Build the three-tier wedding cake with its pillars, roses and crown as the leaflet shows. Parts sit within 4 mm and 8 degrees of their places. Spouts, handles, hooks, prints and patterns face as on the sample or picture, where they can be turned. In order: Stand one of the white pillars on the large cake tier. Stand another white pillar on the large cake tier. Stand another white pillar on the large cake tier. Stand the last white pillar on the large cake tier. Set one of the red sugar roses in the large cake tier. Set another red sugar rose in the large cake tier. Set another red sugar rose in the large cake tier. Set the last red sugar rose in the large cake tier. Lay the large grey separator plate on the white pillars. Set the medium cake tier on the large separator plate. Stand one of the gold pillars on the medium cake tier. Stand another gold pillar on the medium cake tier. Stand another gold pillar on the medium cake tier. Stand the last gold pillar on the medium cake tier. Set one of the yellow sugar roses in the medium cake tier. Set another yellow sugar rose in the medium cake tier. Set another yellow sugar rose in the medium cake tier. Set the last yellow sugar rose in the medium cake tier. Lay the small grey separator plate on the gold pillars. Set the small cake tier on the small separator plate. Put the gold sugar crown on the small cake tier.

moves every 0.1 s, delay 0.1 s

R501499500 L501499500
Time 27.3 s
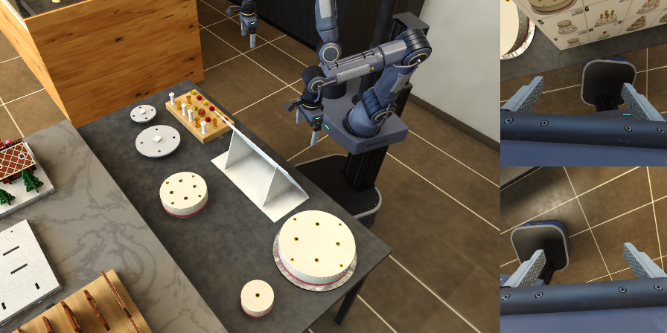C549 R506741656500600500467500594110e581661657 L555739493500600500467500594110e630660505

R501497500 L501497500
R501491500e500492500 L501492500e500492500
R501483500e500483500 L501484500e500483500
R501476500e500478500 L501476500e500478500
R501474500e501478500 L501473500e501478500
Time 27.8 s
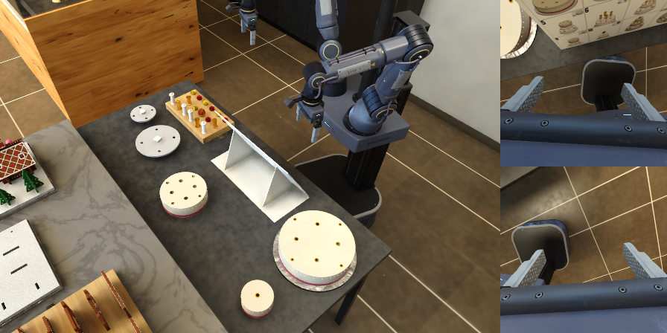C549 R506736656500600500467500594110e581658657 L555734493500600500467500594110e630657505

R501475500e501479500 L501475501e501479500
R501476500e500479500 L501477500e500479500
R501480500e500480500 L501480500e500479500
R501481500e499480500 L501481500e500480500
R501480501e500479500 L501479500e500479500
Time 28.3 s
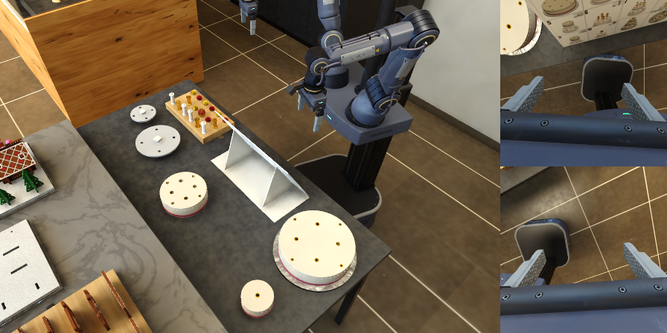C549 R505724656500600500467500594110e581646657 L555722493500600500467500594110e630646505

R501479500e500479500 L501480500e499479500
R502484500e499479500 L501485500e498479500
R502493500e498487500 L501493500e498487499
hold
hold
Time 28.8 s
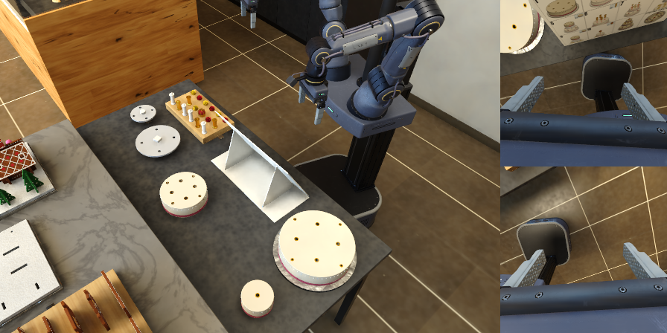C549 R506716656500600500467500594110e581636657 L555715493500600500467500594110e630635505

hold
hold
hold
B505498499
B514494496
B525490493
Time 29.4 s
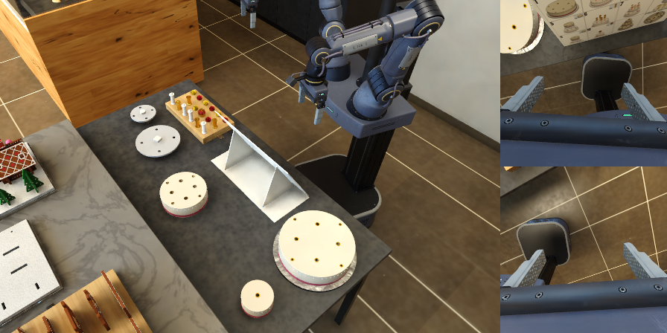C549 R505716656500600500467500594110e580636657 L554714493500600500467500594110e629636505

L498500501 B536486490
B545482488
B552479486
B558477485
B561476484
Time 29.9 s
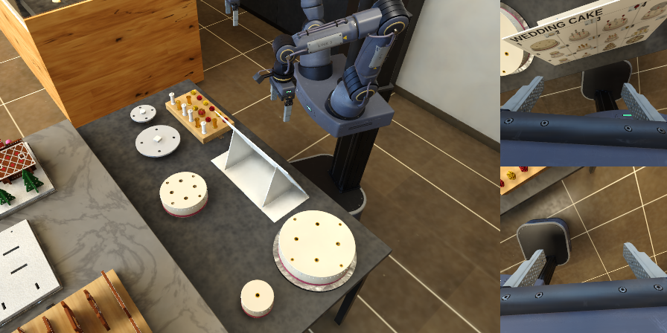C549 R484716663500600500471500596110e562636660 L526715498500600500471500596110e605636506

B561476484
B562475483
B557477484
B553478486
B547481488
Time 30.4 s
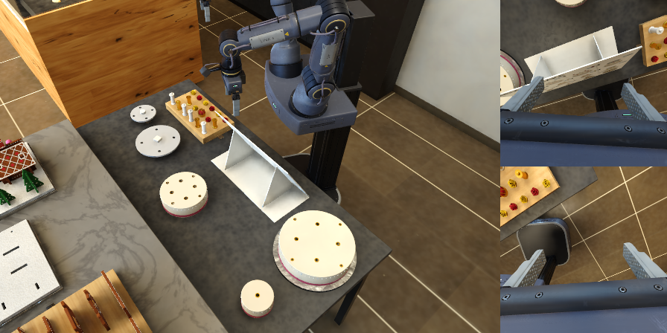C549 R453717673500600500477500597110e532636666 L485715507500600500477500597110e565636509

B539485490
B529489492
B518493495
B508497498
hold
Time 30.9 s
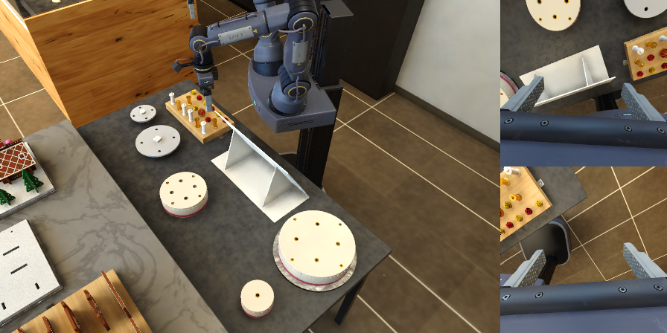C549 R439717680500600500480500598110e515636671 L466715512500600500480500598110e543635513

hold
hold
hold
hold
hold
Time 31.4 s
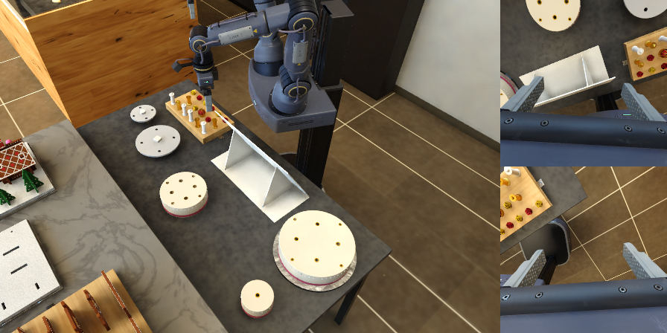C549 R439716679500600500480500598110e514636671 L466715512500600500480500598110e542636513

hold
L498502507500499500460
L492506516500498500460
L485511529500497500460
L480515539500496500460
L478518545500495500460
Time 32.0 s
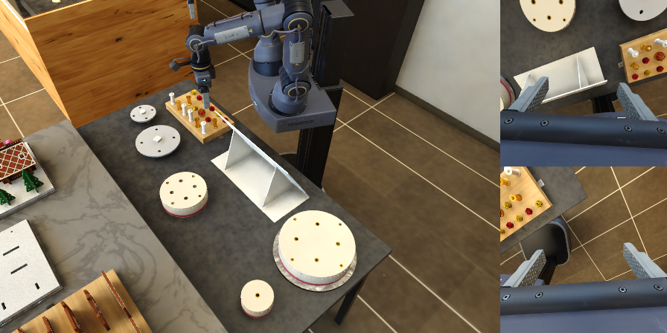C549 R439716679500600500480500598110e514636671 L462717518500600500477500597090e537636513

L477520547500494501463
L476521547500494501500
L477520546500495500500
L477520546501495500500
L477521546501494501500
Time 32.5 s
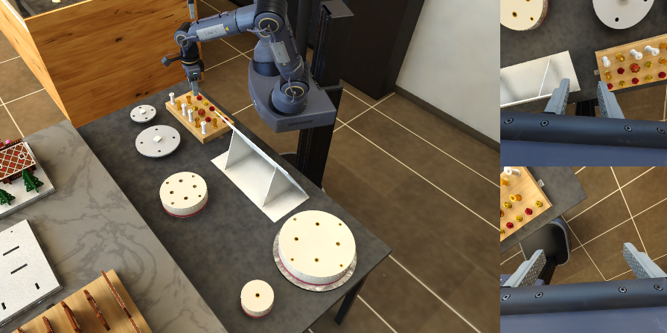C549 R439716679500600500480500598110e514636671 L450728543501600499467501595039e518639519

L477522545500494501500
L476523546500495501500
L476523546501495501500
L477524545501494500500
L478524543500495500500
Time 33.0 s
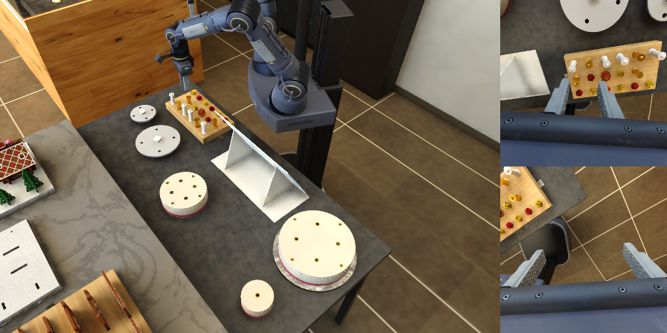C549 R439716679500600500480500598110e514636671 L438740569500600500458500591039e498646534

L478525543500495501500
L477527544500495501500
L477528543501495501500
L479528541501495501500
L479530540501495501500
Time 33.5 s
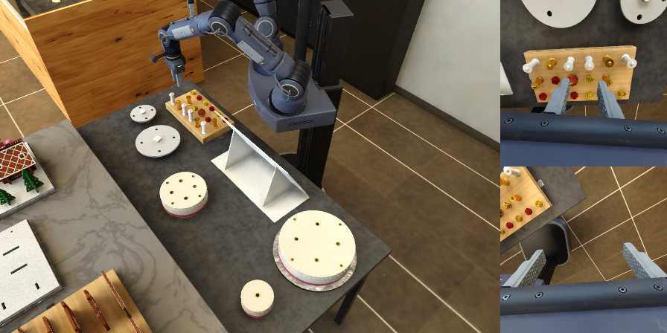C549 R439717680500600500480500598110e514636671 L426755593501600500449501586039e483661553

L480533539500495501500
L481536537500495500500
L483541532501495500500
L486544525501496501500
L492543514500497501500
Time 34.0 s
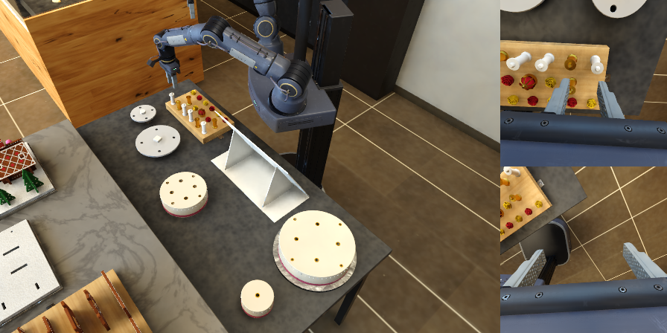C549 R439716680500600500480500598110e514636671 L416774614501600500441501581039e474685571

L497540505
L500531500
L501522499
L500510499
hold
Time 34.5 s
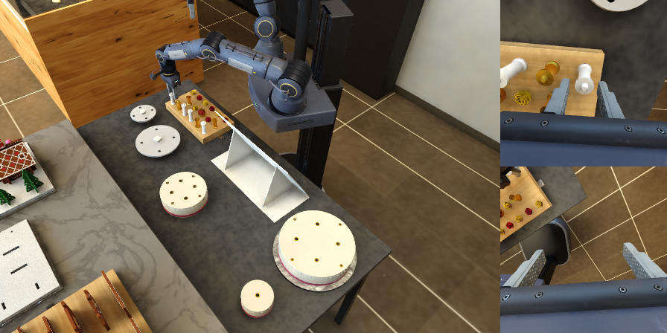C549 R439716679500600500480500598110e514636671 L414793618501600500439501579039e472701577

hold
hold
hold
hold
L503498498
hold
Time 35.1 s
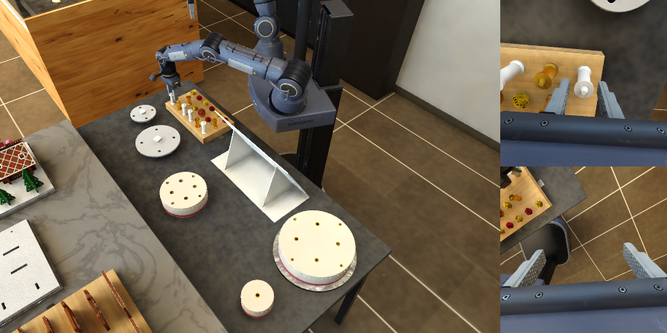C549 R439716680500600500480500598110e514636671 L413794618500600500439500579039e472702577

hold
hold
L498498498
L495498497500500500461
L496499497
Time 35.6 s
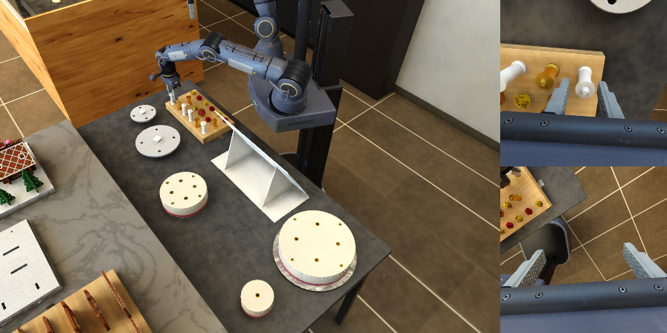C549 R439716680500600500480500598110e514636671 L413793617500600500439500579039e472702577

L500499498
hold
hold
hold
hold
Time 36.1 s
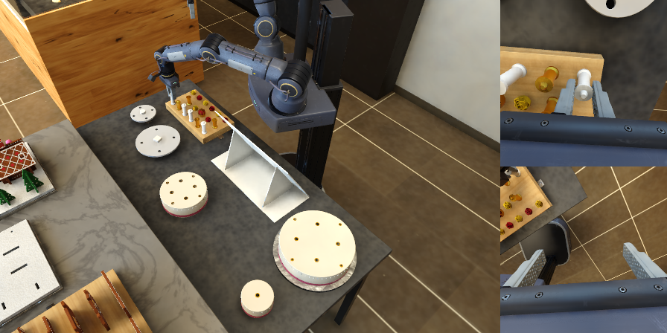C549 R439716680500600500480500598110e514636671 L412794617500600500439501579022e471703577

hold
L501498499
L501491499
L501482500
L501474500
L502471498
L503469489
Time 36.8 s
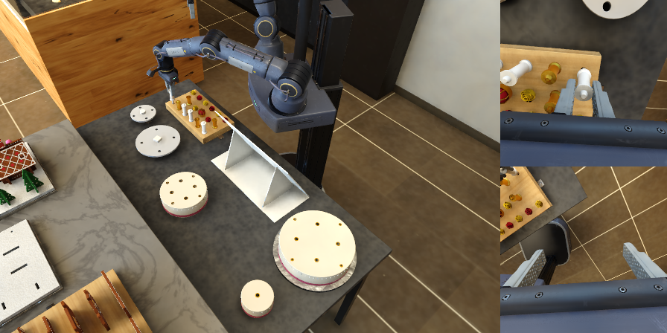C549 R439716680500600500480500598110e514636671 L412786617500600500439500579022e472698576

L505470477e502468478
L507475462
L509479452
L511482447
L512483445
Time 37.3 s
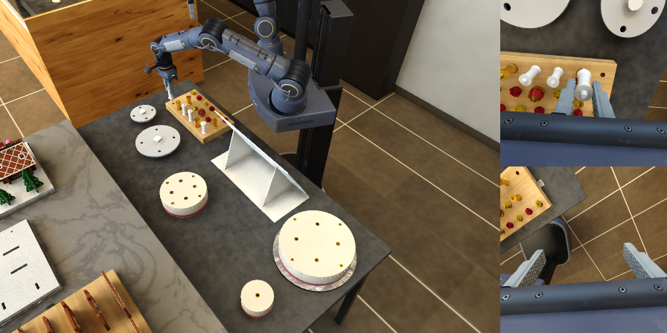C549 R439716679500600500480500598110e514636671 L414772600500600500439500579022e473681564

L514485444500500500500
L515487445
L516488445
L517489445
L519490446
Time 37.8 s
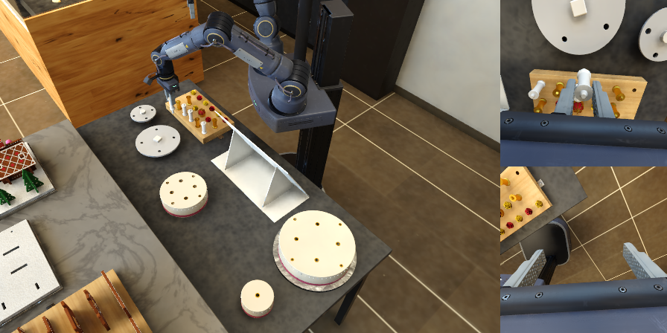C549 R439716679500600500480500598110e514636671 L421766571500600500439500579022e479665544

L520490446500501500500e518484464
L521491448e520486466
L523491448e522486469
L526492448e524487471
L527492449
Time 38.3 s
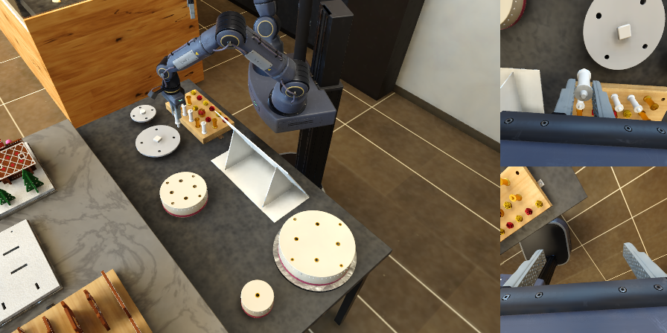C549 R439716679500600500480500598110e514637671 L431761542500600501440499580022e490656525

L528493449
L528493451
L530494452
L533494452
L534494455
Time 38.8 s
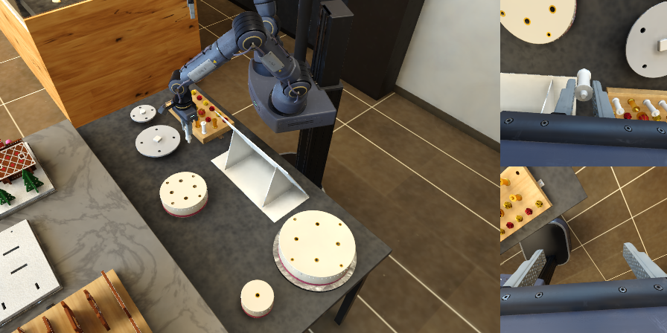C549 R439716679500600500480500598110e514637671 L445758515500600501440499580022e504649511

L536495455
L536496457
L538496458500501500500
L540496459
L541496460
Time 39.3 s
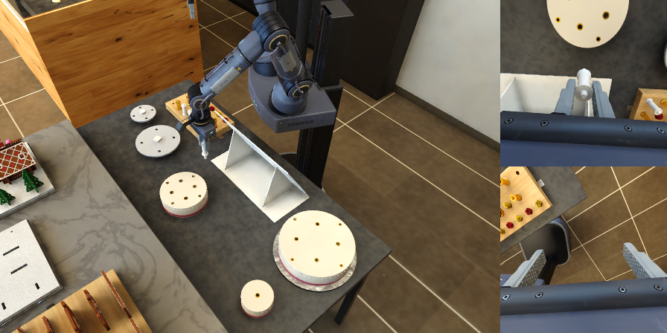C549 R439716679500600500480500598110e514637671 L464755491500600501441499581022e520645504

L542497462
L543498463
L545499465
L546499466
L547499467
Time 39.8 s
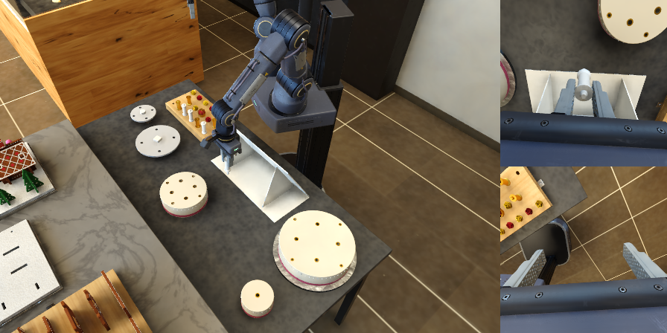C549 R439716679500600500480500598110e514637671 L486754470499600501441499581022e533642501

L548500468
L549501470
L551502471
L551503473499501500500
L550504475
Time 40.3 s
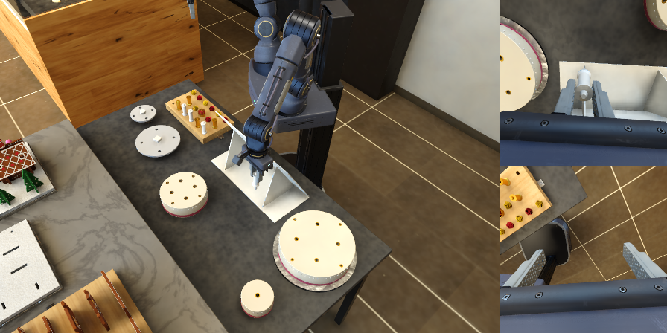C549 R439716679500600500480500598110e514637671 L511755453499600501441499581022e541642500

L552504476
L553506477
L553508478
L552510481
L552512482
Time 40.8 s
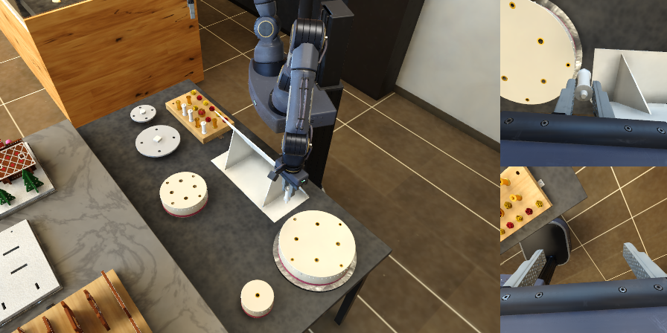C549 R439716679500600500480500598110e514637671 L538759440499600500441499581022e545644495

L551515483
L548521485500501499500
L542527488e515521477
L527525493e513518481
L513519497e507512488
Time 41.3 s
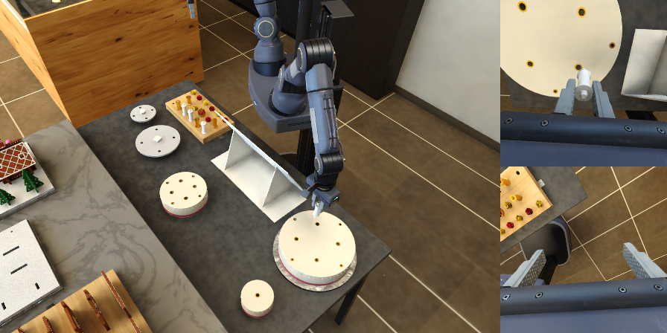C549 R439716679500600500480500598110e514637671 L563770431500600501442499581022e551653484

L504510500e501507494
L501503501
hold
hold
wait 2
L499499502
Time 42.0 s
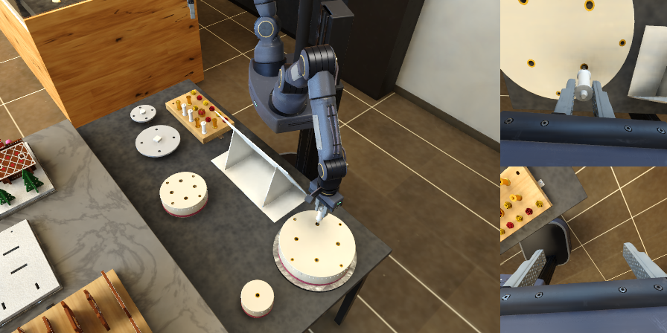C549 R439716679500600500480500598110e514637671 L564774430500600500442500581022e552657481

hold
hold
hold
L500501500
L499503499
L499504499
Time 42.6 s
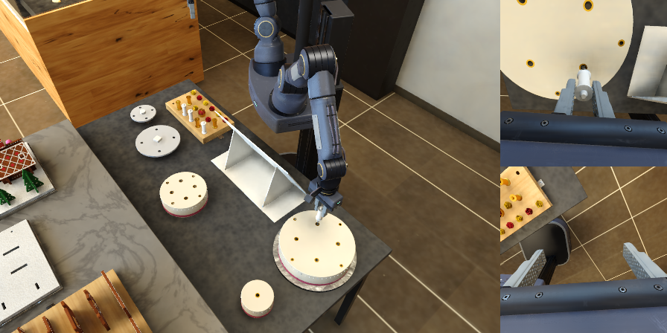C549 R439716679500600500480500598110e514637671 L564774431500600500442500581022e552657481

L500506500
L500510500
L500514501
L500516501
L500518502
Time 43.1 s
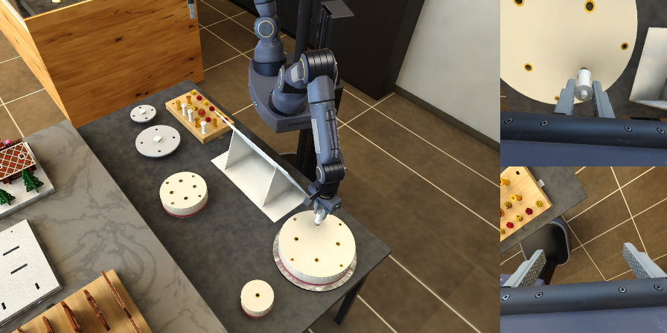C549 R439716679500600500480500598110e514637671 L564778430501600500442500581022e552659479

L500515502
L500511502
L500507501
hold
hold
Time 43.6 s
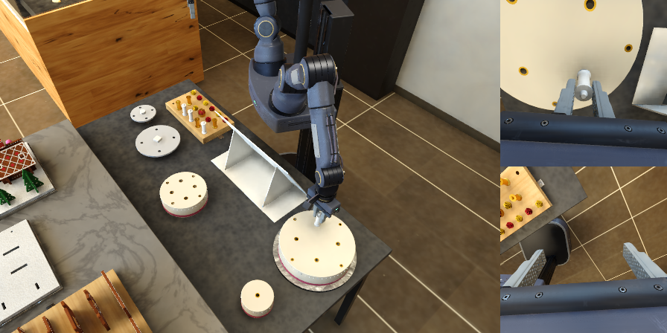C549 R439716679500600500480500598110e514637671 L564783430500600500442501581022e552662476

L500505501501500501513
L500503501501500501517
hold
hold
hold
L501500501
